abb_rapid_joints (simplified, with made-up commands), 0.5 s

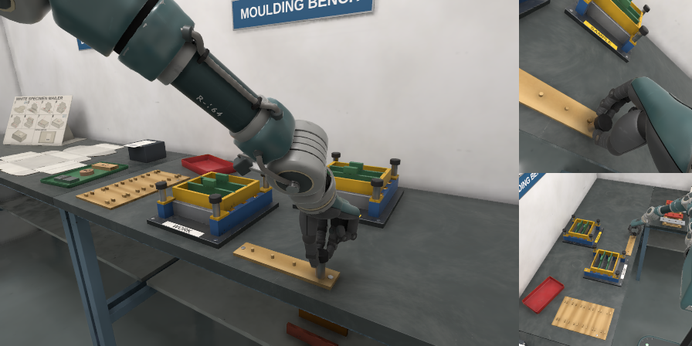R joints 36 86 -82 63 163 -23 -73, 393 -642 54, 1 0 -100, 100 -4 1, 21, tips 15 27 124, 24 61 125, 6 64 125, -10 40 64, -21 39 58. Torso joints 790. Base. Camera -40 -820 347, 79 54 -30, 56 -83 -3
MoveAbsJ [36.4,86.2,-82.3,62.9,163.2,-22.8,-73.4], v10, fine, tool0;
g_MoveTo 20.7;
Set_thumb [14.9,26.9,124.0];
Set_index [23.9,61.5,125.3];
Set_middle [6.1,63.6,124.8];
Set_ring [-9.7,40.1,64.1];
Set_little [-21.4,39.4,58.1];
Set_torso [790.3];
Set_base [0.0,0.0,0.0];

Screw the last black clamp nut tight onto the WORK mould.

MoveAbsJ [41.7,90.8,-78.3,75.9,138.5,-24.3,-54.9], v200, fine, tool0;
g_MoveTo 5.0;
Set_thumb [16.7,45.0,119.0];
Set_index [22.3,51.2,122.5];
Set_middle [6.3,55.5,121.9];
Set_ring [-9.7,40.2,58.4];
Set_little [-20.9,40.3,53.4];
Set_base [-0.2,-0.1,0.0];
